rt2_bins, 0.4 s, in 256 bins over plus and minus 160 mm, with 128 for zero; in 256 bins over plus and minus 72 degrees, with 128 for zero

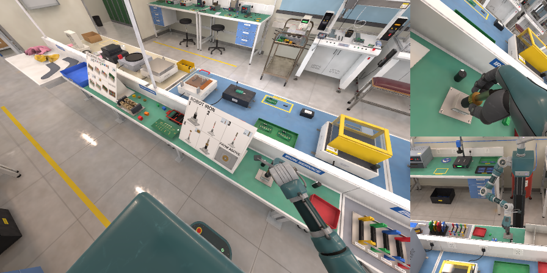R 523 -84 92, 0 0 -100, 99 -10 0, 20, tips 16 29 124, 25 63 126, 6 64 125, -10 41 58, -21 40 53. Base. Camera 113 38 756, 49 34 -80, 56 -83 0

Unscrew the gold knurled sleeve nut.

0 127 129 128 128 128 204 242 128 128 128 128 128 128 128 128 128 128 129 126 128 129 127 128 128 128
